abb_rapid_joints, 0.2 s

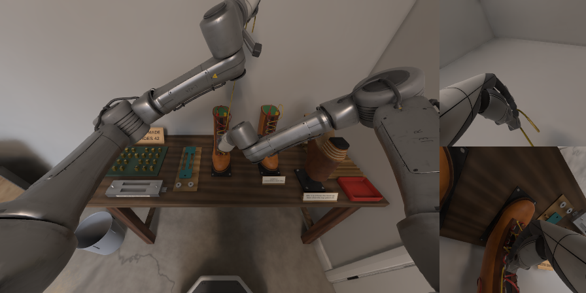R joints 94 44 -113 113 22 -44 -42, 707 -29 174, 98 12 -19, -22 39 -89, 0, tips 19 46 123, 19 59 125, 7 49 67, -11 47 60. L joints 82 24 -47 94 -13 -53 50, 742 -102 633, 96 -18 -23, -13 42 -90, 0, tips 17 -39 126, 21 -52 122, 7 -49 67, -12 -47 60. Torso joints 671. Base. Head 0 42. Camera 140 -1 616, 74 0 -67, 0 -100 0
T_ROB_R: MoveAbsJ [93.9,44.1,-112.9,113.4,22.3,-44.4,-41.9], vmax, fine, tool0;
T_ROB_R: g_MoveTo 0.0;
T_ROB_R: Set_thumb [18.9,46.5,122.8];
T_ROB_R: Set_index [19.3,59.4,124.8];
T_ROB_R: Set_middle [6.9,48.8,67.2];
T_ROB_R: Set_ring [-11.0,47.1,60.3];
T_ROB_L: MoveAbsJ [82.1,23.7,-46.8,93.7,-12.6,-52.7,49.5], vmax, fine, tool0;
T_ROB_L: g_MoveTo 0.0;
T_ROB_L: Set_thumb [17.4,-39.3,126.2];
T_ROB_L: Set_index [21.0,-52.4,122.2];
T_ROB_L: Set_middle [7.0,-48.8,67.4];
T_ROB_L: Set_ring [-11.6,-47.1,60.1];
Set_torso [671.0];
Set_base [0.0,0.0,0.0];
Set_head [0.0,42.0];

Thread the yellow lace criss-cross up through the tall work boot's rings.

T_ROB_R: MoveAbsJ [92.6,43.2,-112.0,111.5,18.6,-45.8,-41.3], vmax, fine, tool0;
T_ROB_R: Set_thumb [19.8,54.2,119.4];
T_ROB_R: Set_index [20.9,50.8,120.4];
T_ROB_R: Set_middle [6.9,48.2,67.5];
T_ROB_R: Set_ring [-11.0,47.2,60.3];
T_ROB_L: MoveAbsJ [83.1,23.8,-46.8,93.1,-11.7,-52.8,49.4], vmax, fine, tool0;
T_ROB_L: Set_thumb [20.1,-55.0,119.2];
T_ROB_L: Set_index [21.7,-47.4,119.4];
T_ROB_L: Set_middle [7.0,-48.1,67.6];
T_ROB_L: Set_ring [-11.6,-47.2,60.2];
Set_torso [673.3];
